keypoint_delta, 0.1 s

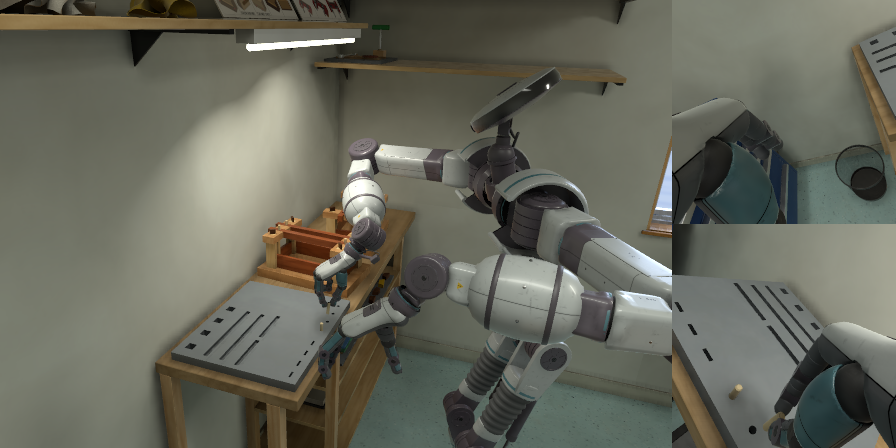R -6 825 1413, -6 100 0, -98 -6 -19, 0, tips 22 43 153, 25 69 155, 8 55 83. L 68 654 862, 0 100 0, 100 0 2, 119, tips 22 14 152, 30 -130 154, 6 -130 154. Base. Camera 920, 1 37 93, 100 -2 0

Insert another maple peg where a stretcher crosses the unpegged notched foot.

R500460540500500500500500500t501503499i501496499m500500500 L501500501500499500500499500 B500500500
